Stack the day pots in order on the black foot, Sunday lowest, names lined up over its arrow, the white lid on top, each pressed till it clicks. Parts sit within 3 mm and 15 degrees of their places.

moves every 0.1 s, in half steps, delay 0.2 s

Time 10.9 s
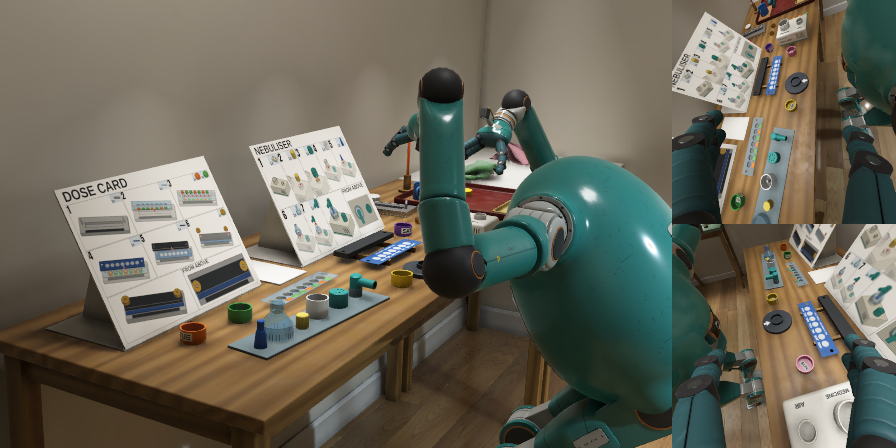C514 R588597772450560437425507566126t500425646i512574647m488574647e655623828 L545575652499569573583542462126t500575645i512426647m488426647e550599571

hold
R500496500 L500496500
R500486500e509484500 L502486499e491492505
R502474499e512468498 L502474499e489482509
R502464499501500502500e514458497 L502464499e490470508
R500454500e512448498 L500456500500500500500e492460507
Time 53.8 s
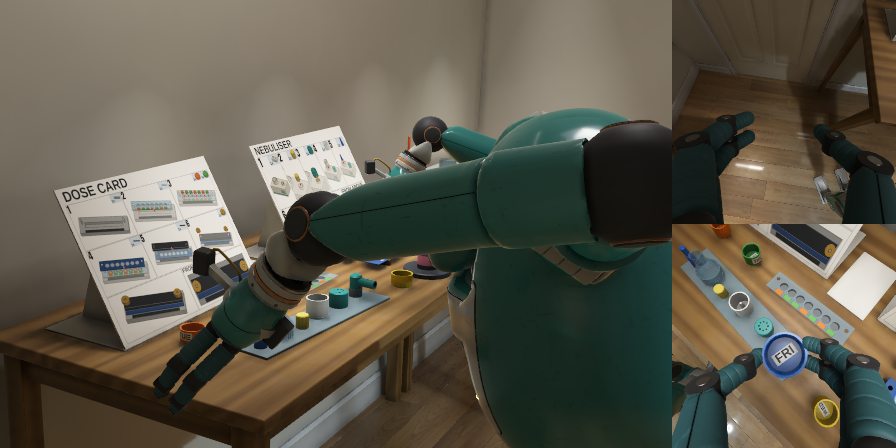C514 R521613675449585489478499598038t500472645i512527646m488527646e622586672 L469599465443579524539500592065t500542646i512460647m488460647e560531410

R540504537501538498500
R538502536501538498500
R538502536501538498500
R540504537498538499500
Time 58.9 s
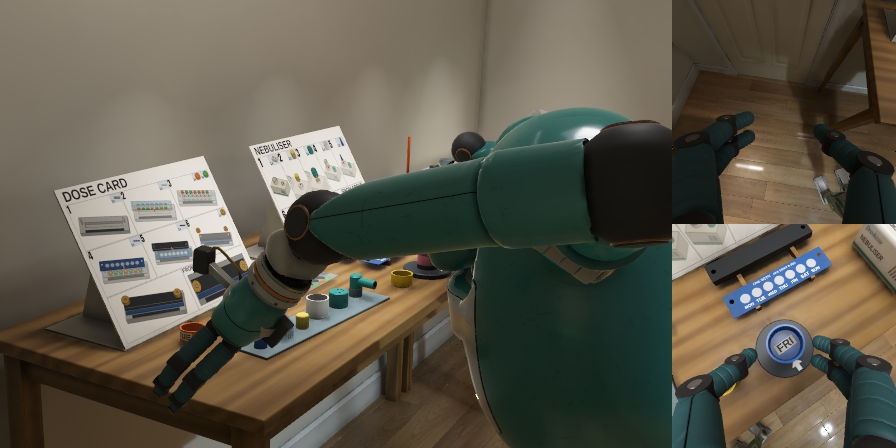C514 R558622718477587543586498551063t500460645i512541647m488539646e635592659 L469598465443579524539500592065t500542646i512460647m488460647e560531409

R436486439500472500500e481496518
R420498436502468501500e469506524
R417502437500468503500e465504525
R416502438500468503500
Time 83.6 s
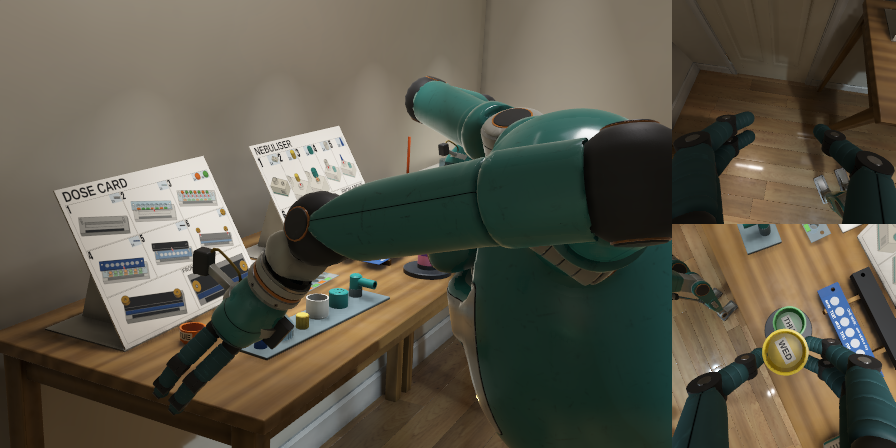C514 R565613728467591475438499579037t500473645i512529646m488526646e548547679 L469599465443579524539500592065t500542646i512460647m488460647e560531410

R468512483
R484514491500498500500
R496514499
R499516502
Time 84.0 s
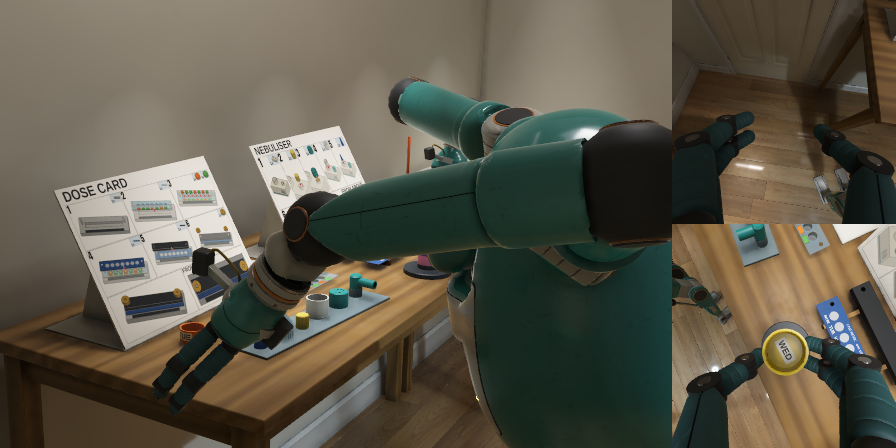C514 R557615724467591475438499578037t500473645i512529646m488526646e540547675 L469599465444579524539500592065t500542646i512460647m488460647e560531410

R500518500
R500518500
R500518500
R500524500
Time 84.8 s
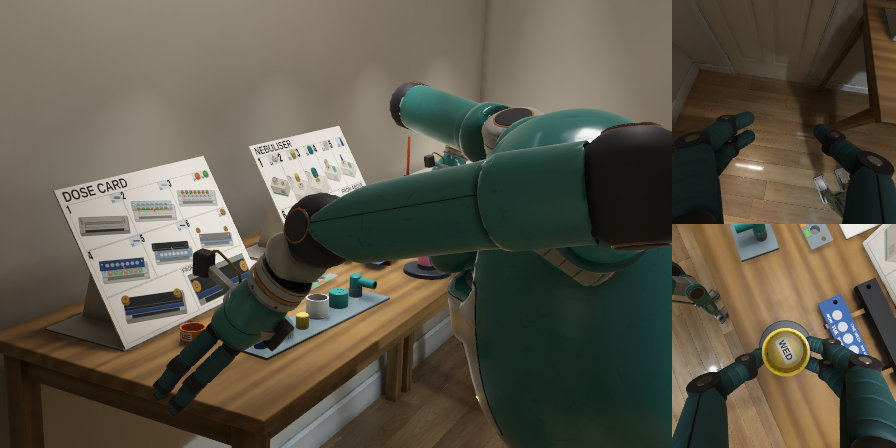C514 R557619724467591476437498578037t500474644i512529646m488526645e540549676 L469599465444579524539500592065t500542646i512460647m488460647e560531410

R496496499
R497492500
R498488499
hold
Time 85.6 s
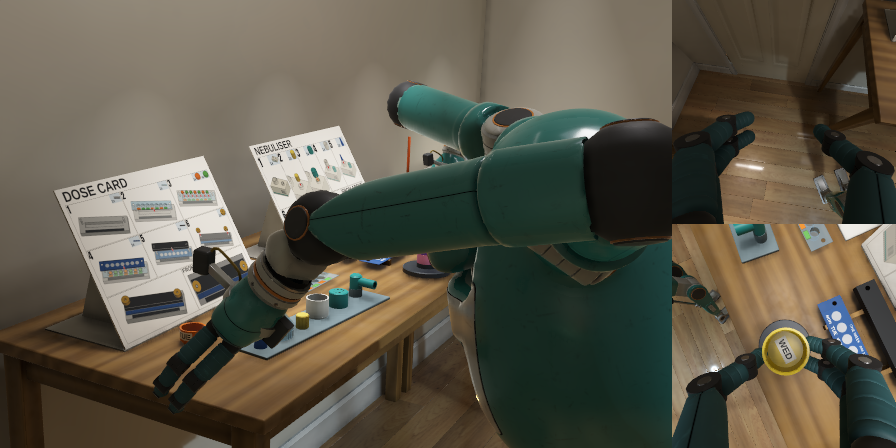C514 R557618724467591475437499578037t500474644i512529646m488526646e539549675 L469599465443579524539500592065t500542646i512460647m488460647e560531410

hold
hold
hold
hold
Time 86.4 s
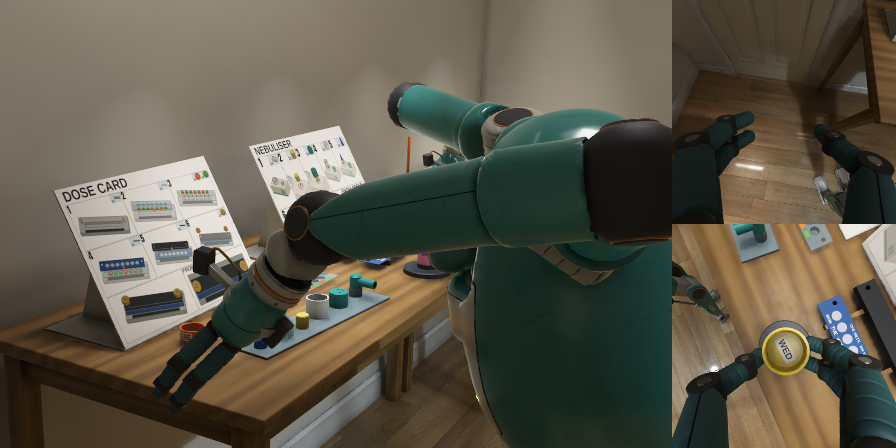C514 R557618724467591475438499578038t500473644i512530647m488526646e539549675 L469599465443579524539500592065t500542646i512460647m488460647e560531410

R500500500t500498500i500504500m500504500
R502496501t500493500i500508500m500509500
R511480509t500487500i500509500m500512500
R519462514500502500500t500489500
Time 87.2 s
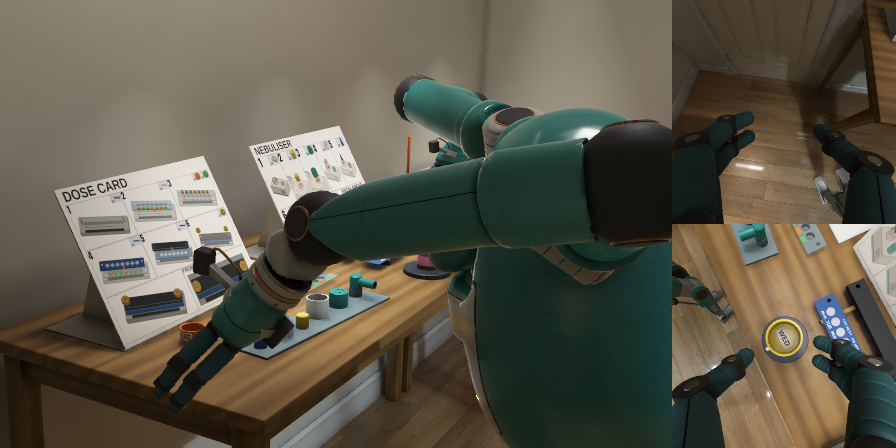C514 R560609726467591476439499579065t500458645i512540647m488540646e542546676 L469599465443579524539500592065t500542646i512460647m488460647e560531410

R424504426500516500500e410480436
R424506426500516500500e416486432
R427506426499514502500
R427506426499514502500
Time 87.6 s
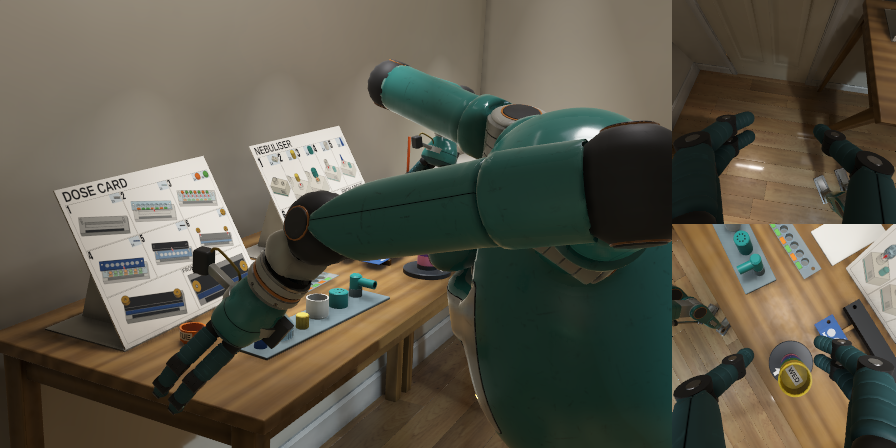C514 R547607713464591480448498585066t500458646i512540647m488541647e529539667 L469599465444579524539500592065t500542646i512460647m488460647e560531409

R427506426499516502500
R425508427500516500500
R424508426498516499500
R427508426498514499500
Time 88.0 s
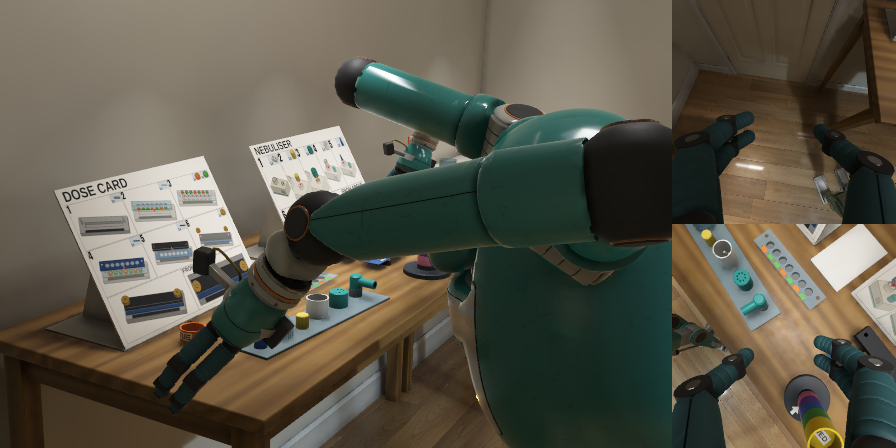C514 R532608697462591484458498591066t500458646i512540647m488541647e514536650 L469599465443579524539500592065t500542646i512460647m488460647e560531410

R427510426499514502500
R425510427499516502500
R425512427500516500500
R427512426500516500500
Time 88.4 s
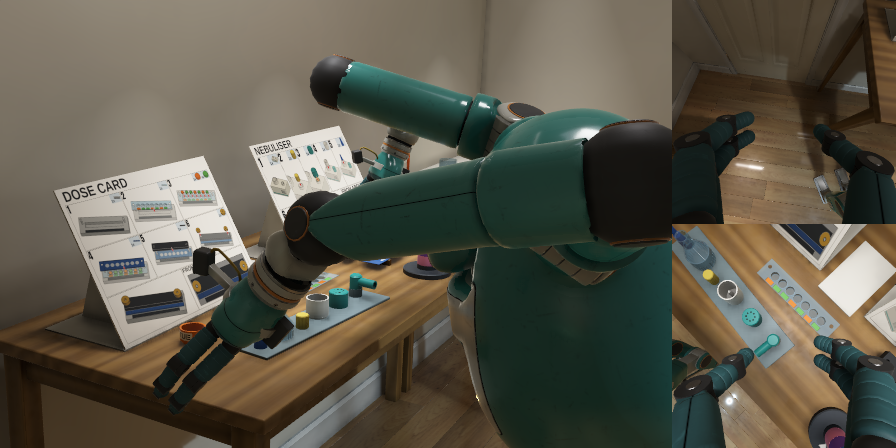C514 R516610681460591488469499595066t500458646i512540647m488541647e503535630 L469599465443579524539500592065t500542646i512460647m488460647e560531410

R427512426499516502500
R425512427499514502500
R425514427500514500500
R427516426502516501500
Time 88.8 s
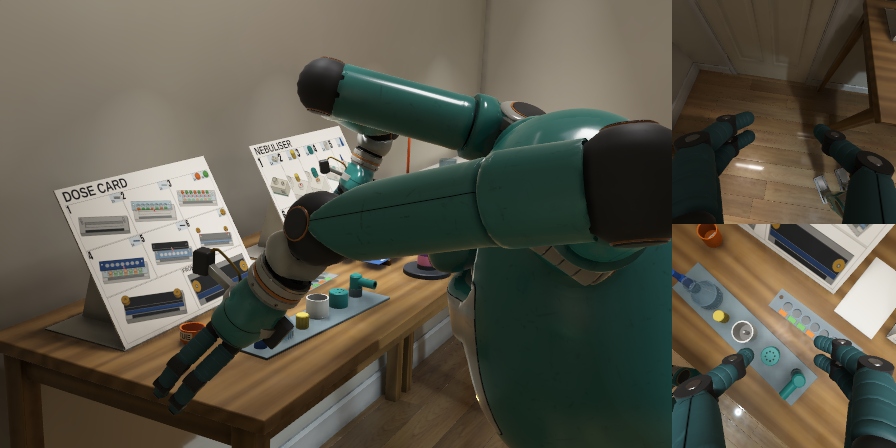C514 R500613665459591493481499598066t500458646i512541647m488541647e499534606 L469599465443579524539500592065t500542646i512460647m488460647e560531410

R427516426502516501500
R425516427499516502500
R425516427499516502500e526522412
R427518429500516500500
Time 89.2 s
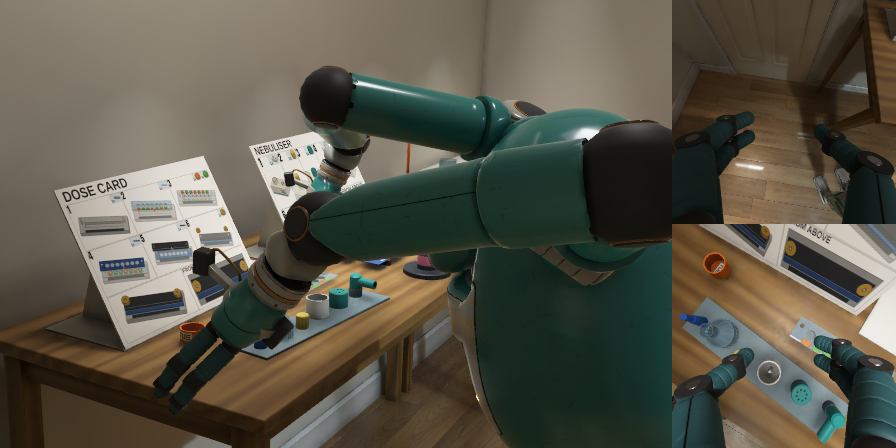C514 R484616649459591498492499600066t500458646i512541647m488541647e501536583 L469599465444579524539500592065t500542646i512460647m488460647e560531410

R427520429502514501500
R428520430500514503500
R431522430499514502500
R433522434499514502500
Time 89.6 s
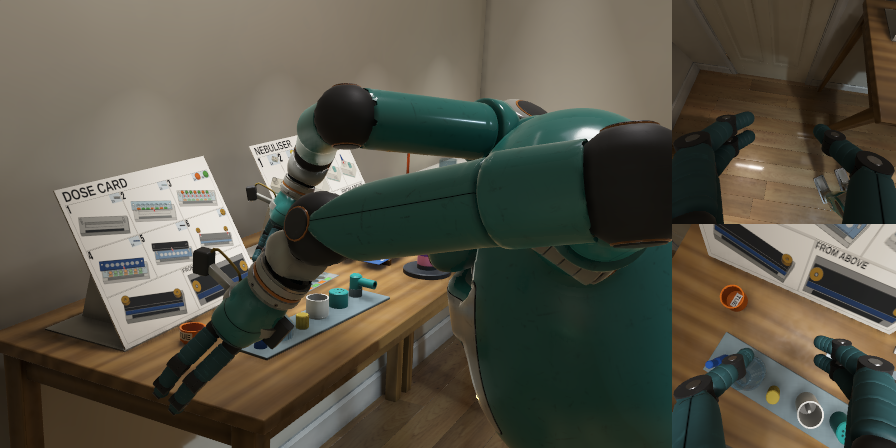C514 R468621633458591502504499600066t500458646i512541647m488541647e507541565 L469599465443579524539500592065t500542646i512460647m488460647e560531410

R434524435502512501500e520514467
R437526438502512501500
R446526446499510502500
R457524458499508502500
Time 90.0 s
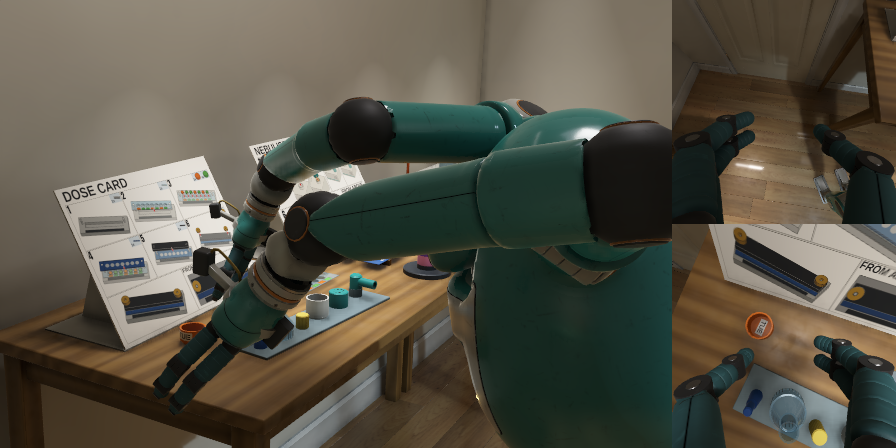C514 R454626618459591506514499599066t500458646i512541647m488541647e512544556 L469599465444579524539500592065t500542646i512460647m488460647e560531410

R476514476
hold
hold
hold
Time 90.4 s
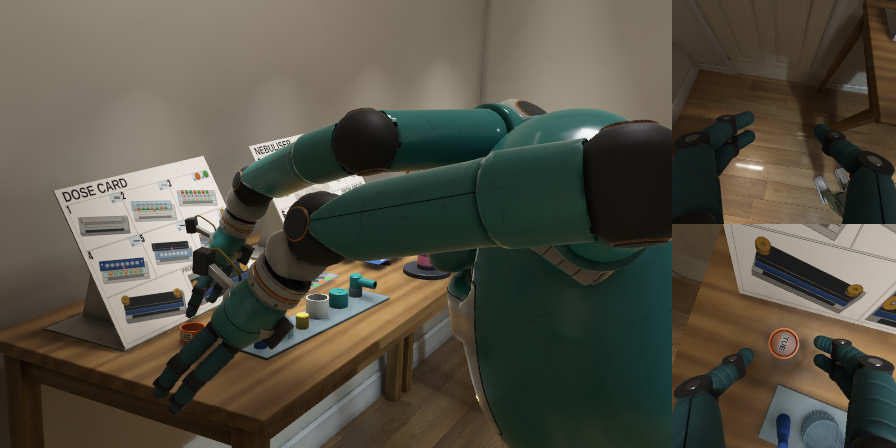C514 R446630611459591508518500598066t500458646i512541647m488541647e514548553 L469599465443579524539500592065t500542646i512460647m488460647e560531410

hold
hold
R500500503
hold
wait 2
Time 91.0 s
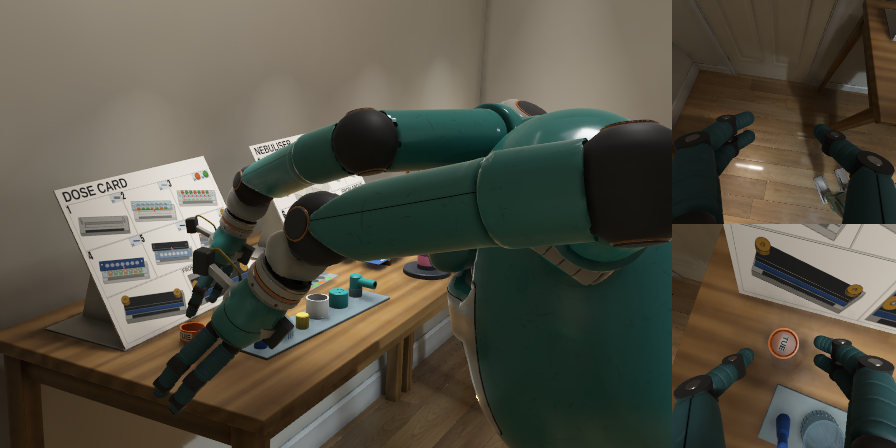C514 R446630611458591508518500598066t500458646i512541647m488541647e514548553 L469599465443579524539500592065t500542646i512460647m488460647e560531410

R494518498
R490538496t500504500i500496500m500496500
R489546498t500504499i500497499m500497499
R490544499t500514498i500489499m500489499
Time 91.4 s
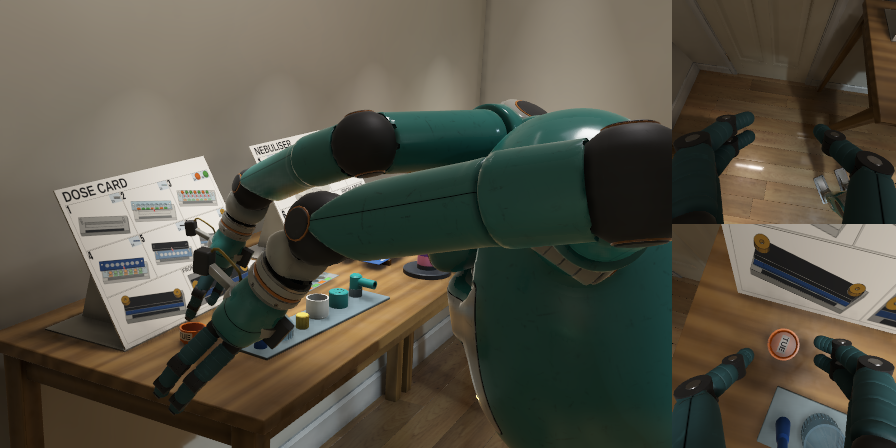C514 R446632611459591508518500598066t500458646i512540647m488541647e514549554 L469599465443579524539500592065t500542646i512460647m488460647e560531410

R492542501t500504500i500497500m500497500e491520513
R494536500t500499500i500500501m500499500e492516512
R497522500
Rm500502500
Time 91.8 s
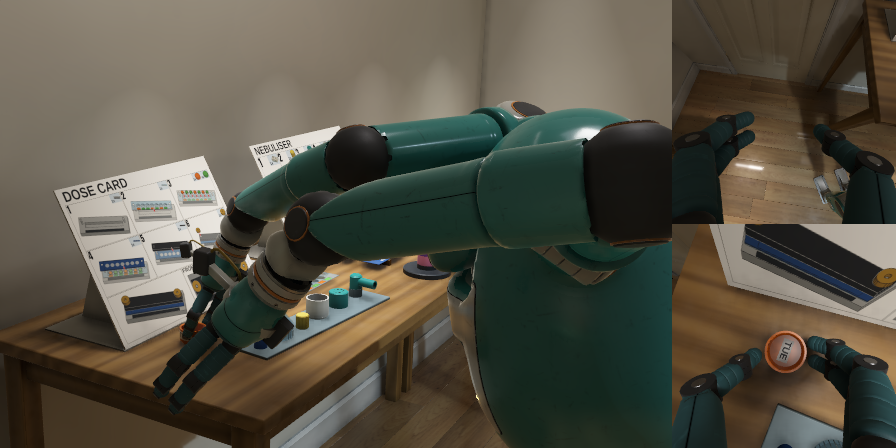C514 R443642611459591508519500598051t500466645i512534646m488534646e512554556 L469599465443579524539500592065t500542646i512460647m488460647e560531410

hold
Rt500504500i500495499m500496500
Rt500505500m500495500
Ri500495500
Rt500505500i500495500m500495500
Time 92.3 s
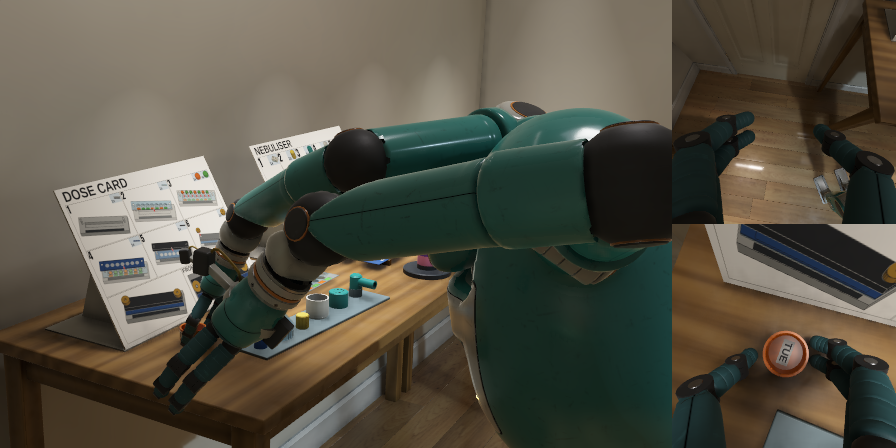C514 R443644611458591508518500598057t500462645i512536647m488536646e511556557 L469599465443579524539500592065t500542646i512460647m488460647e560531409

Rt500505500i500496500m500495500
Rt500505500i500495500m500495500
Rt500501500i500499500m500495500
Rt500505499i500497499m500497499
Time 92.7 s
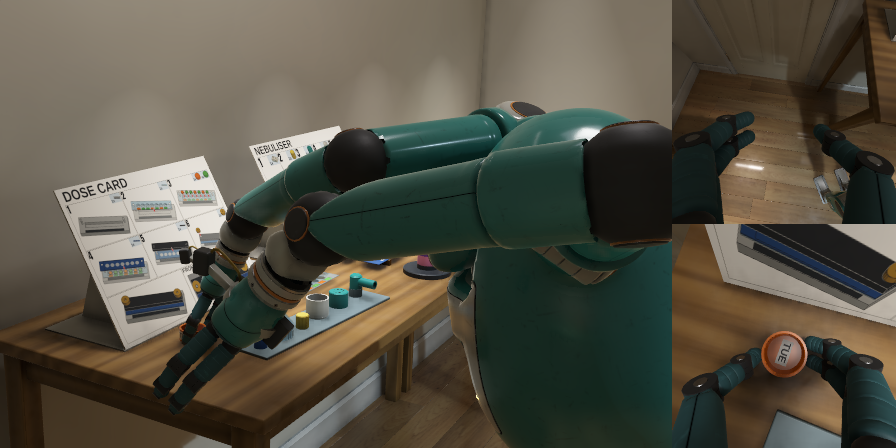C514 R443644611458591508518500598044t500469645i512530647m488530647e511556557 L469599465443579524539500592065t500542646i512460647m488460647e560531409

Rt500517495i500488497m500489497
Rt500528490i500480494m500481494
Rt500530488i500477493m500478493
Rt500529488i500476492m500476492
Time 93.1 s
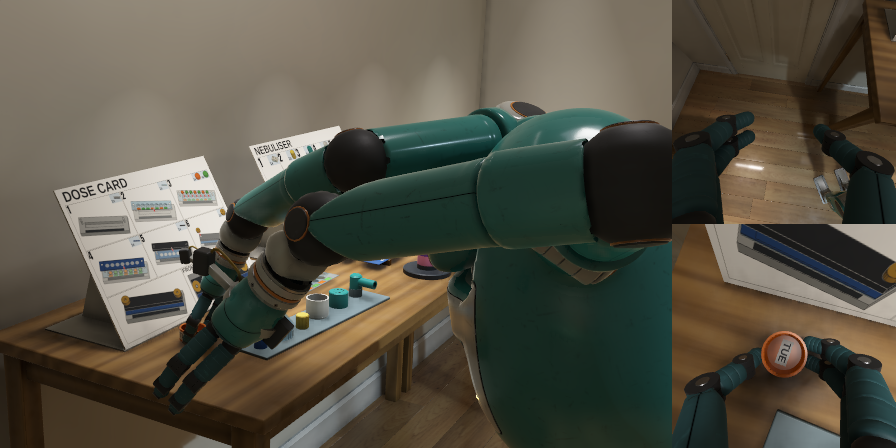C514 R443644611458591508518500598040t500471645i512528646m488528646e511556557 L469599465443579524539500592065t500542646i512460647m488460647e560531409

Ri500475492
hold
Rt500528489
R500496500
R500478500
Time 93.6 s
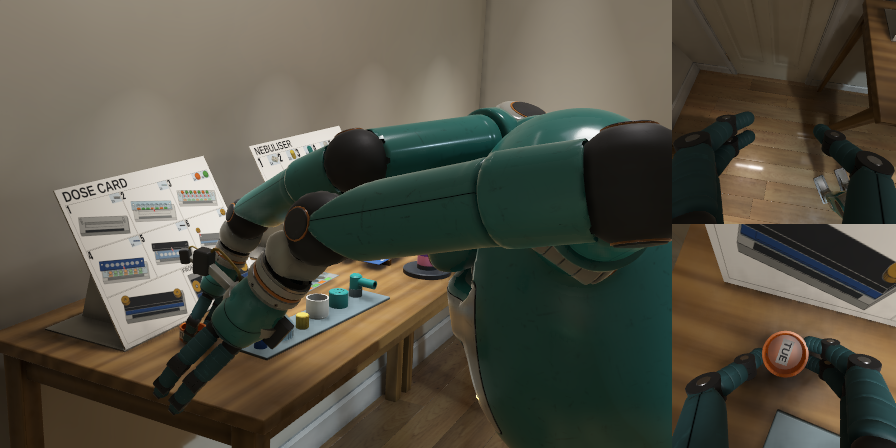C514 R443644611458591508518500598038t500472645i512528646m488527646e511556557 L469599465443579524539500592065t500542646i512460647m488460647e560531410

R500456500
R506436500
R513426500
R525420498e521450479
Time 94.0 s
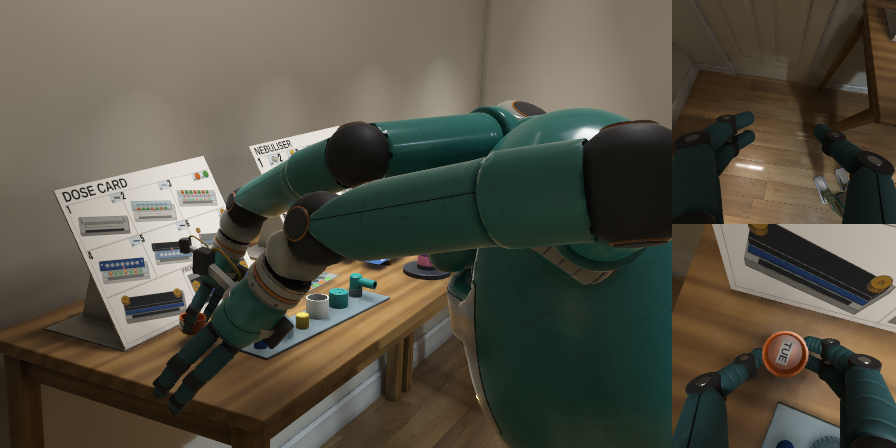C514 R443637611458591508518500598038t500472645i512528646m488527646e512553556 L469599465443579524539500592065t500542646i512460647m488460647e560531410

R537418497e527448475
R544416498e531448474
R547418498
R548416497
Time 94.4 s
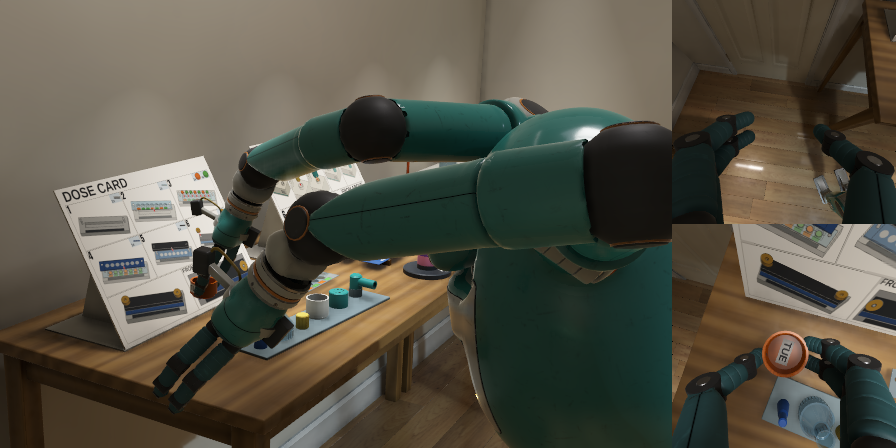C514 R450620611458590508518500598038t500472645i512528646m488527646e516543551 L469599465443579524539500592065t500542646i512460647m488460647e560531409

R549414498e537452476
R548416499e536446483
R547418498e536444489
R541426498e535452490
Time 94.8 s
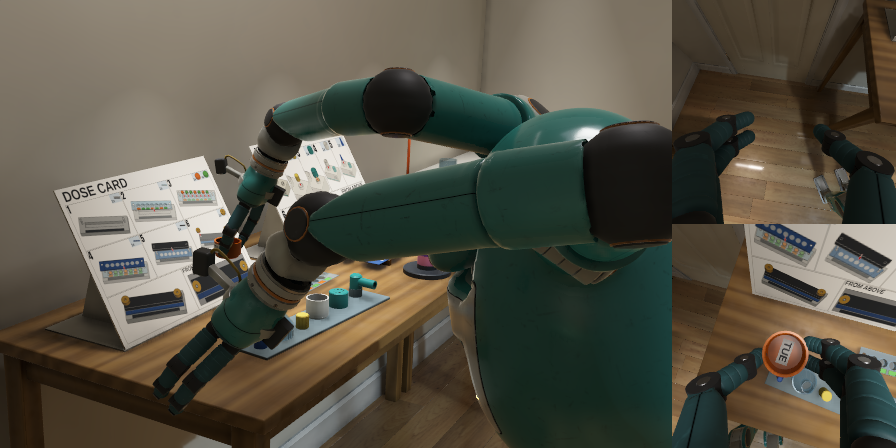C514 R460601610458590508518500598038t500472645i512528646m488527646e524533546 L469599465444579524539500592065t500542646i512460647m488460647e560531409

R533444499e526466494
R517468499
hold
hold
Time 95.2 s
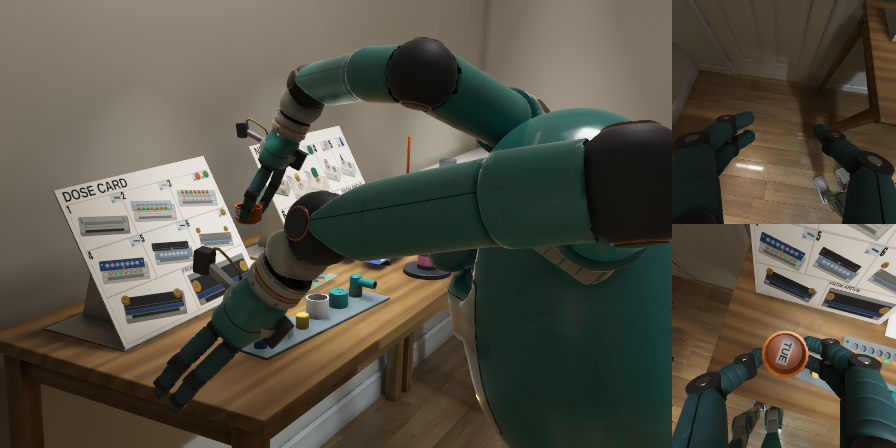C514 R468587610458590508518500598038t500472645i512528646m488527646e532523543 L469599465443579524539500592065t500542646i512460647m488460647e560531409

R499500502500502500500
hold
R500500500
hold
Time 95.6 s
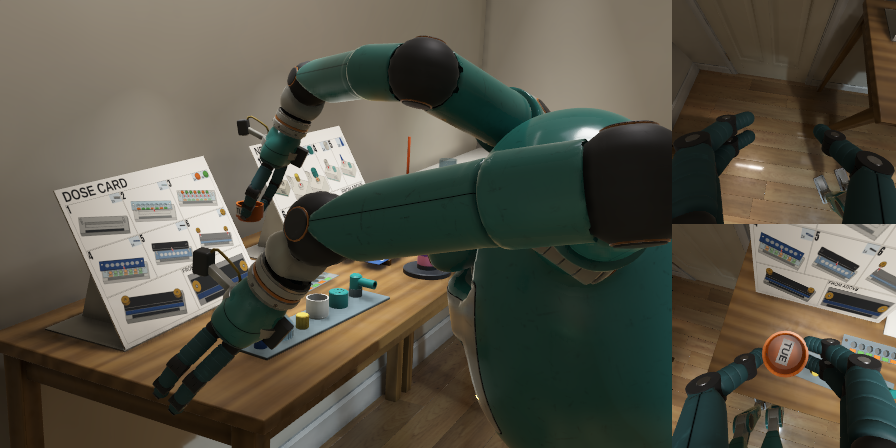C514 R468587610458591508519500598038t500472645i512528646m488527646e532523543 L469599465443579524539500592065t500542646i512460647m488460647e560531409

hold
R498500499
hold
hold
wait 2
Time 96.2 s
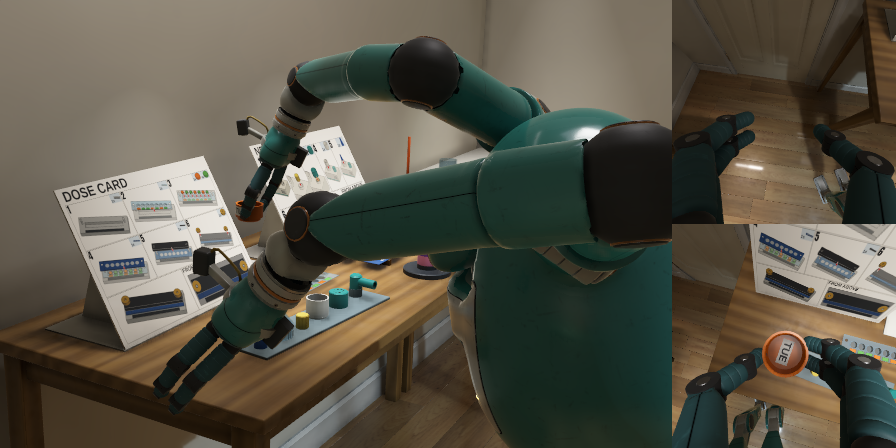C514 R468587610458591508519500598038t500472645i512528646m488527646e532523543 L469599465443579524539500592065t500542646i512460647m488460647e560531409

B499498500
B499496500
B499495500
B498493500
R498500499 B497491500
B497490500
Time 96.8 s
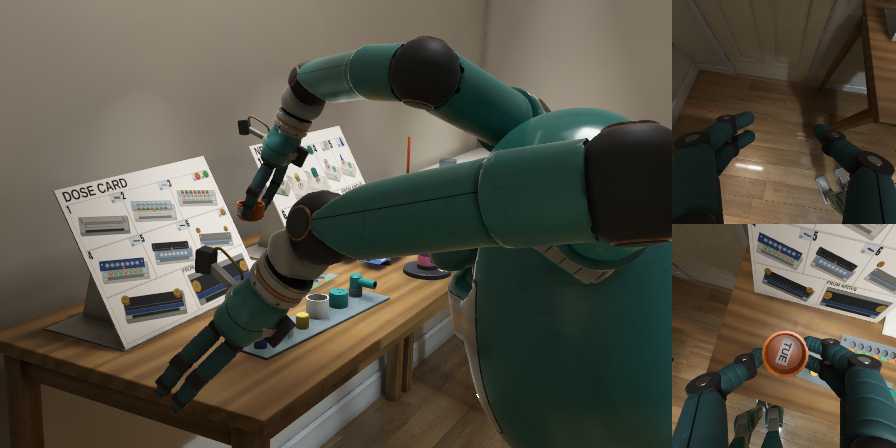C514 R469587611458591508519500598038t500472645i512528646m488527646e533523544 L469599466443579524539500592065t500542646i512460647m488460647e560531411

B496488500
B496486500
B495485500
B495483500
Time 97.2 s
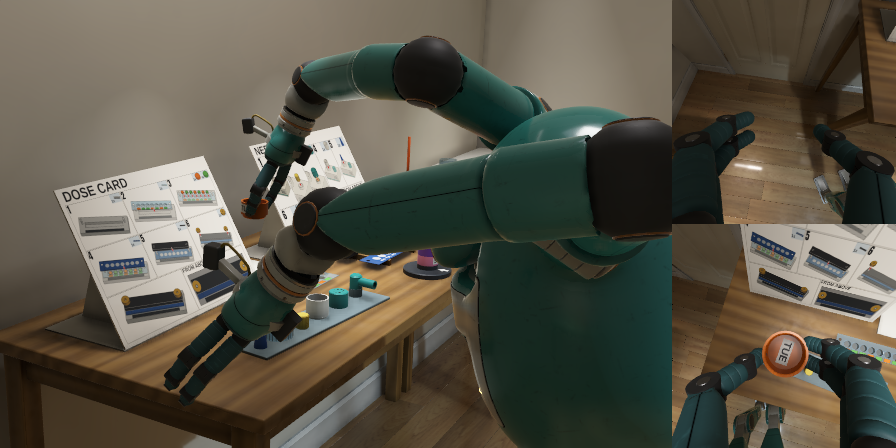C514 R470587615458591508519500598038t500472645i512528646m488527646e534523548 L471599471443579524539500592065t500542646i512460647m488460647e562531415

B494482500
B494480500
B493478500
B493477500
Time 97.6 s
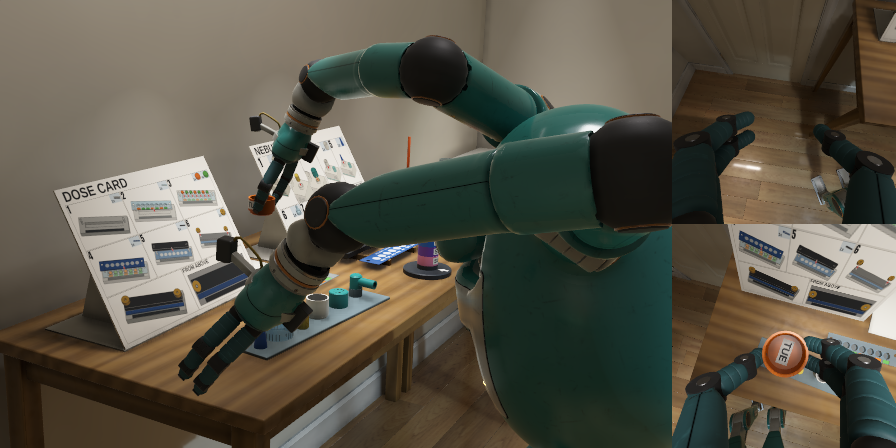C514 R473587622458591508519500598038t500472645i512528646m488527646e537523555 L473599478443579524539500592065t500542646i512460647m488460647e564531422

B492476500
B492474500
B492473500
B491471500
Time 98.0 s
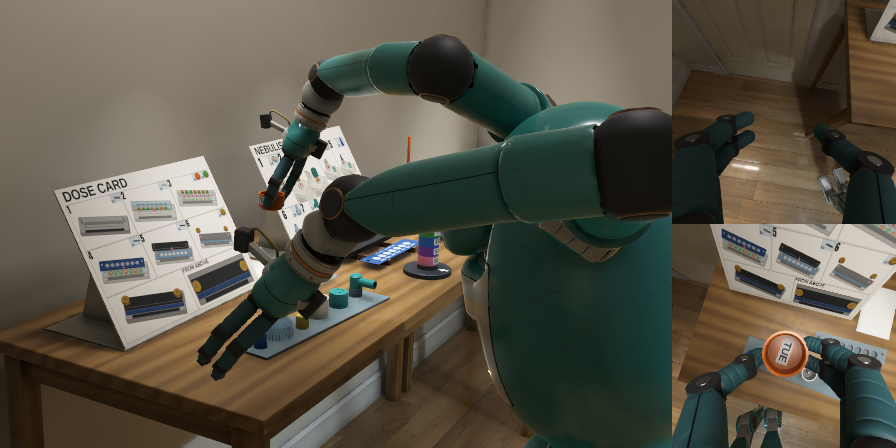C514 R476587632458591508519500598038t500472645i512528646m488527646e541523565 L477599488443579524539500592065t500542646i512460647m488460647e568531432

B491470501
B490469501
B490468500
B490467500
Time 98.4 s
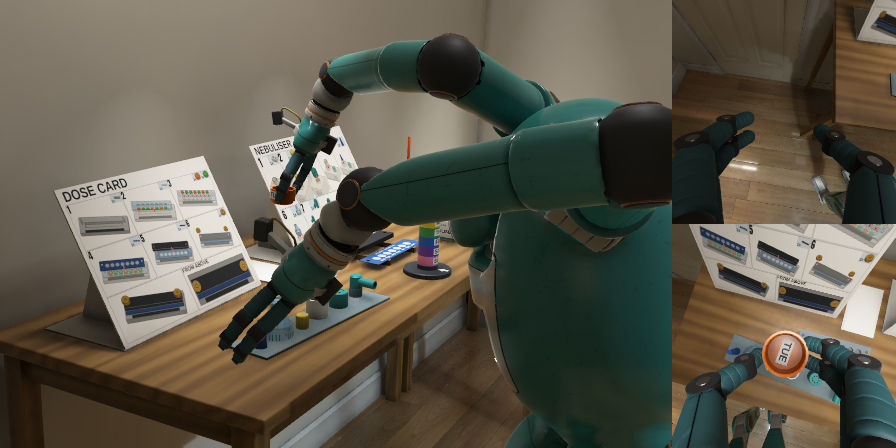C514 R481587644458591508519500598038t500472645i512528646m488527646e545523577 L482599500443579524539500592065t500542646i512460647m488460647e573531444

B490466500
B489465500
B489464500
B488463500
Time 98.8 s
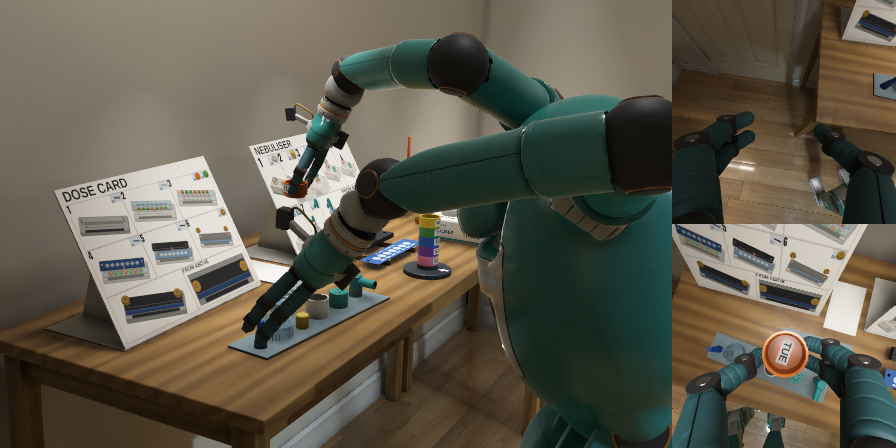C514 R486587658458591508519500598038t500472645i512528646m488527646e550523591 L487599514443579524539500592065t500542646i512460647m488460647e578531458

B488463500
B488462500
B488461500
B488460500
